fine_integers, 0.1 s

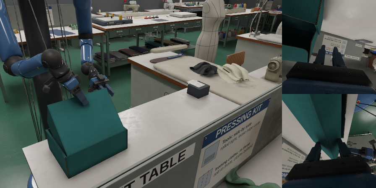R 480 4 253, 7 42 -90, -100 -1 -9, 55. L 384 194 185, 92 10 -37, -14 99 -6, 26. Base. Camera 1297 -301 724, -70 55 -46, 60 80 3
48014,416,25341,-19794,19123,3501,5529,38429,19382,18517,-1748,19465,307,2619,0,0,0

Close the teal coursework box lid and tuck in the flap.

48010,420,25014,-19770,19048,3373,5414,38438,19385,18492,-1755,19464,313,2619,-15,2,0
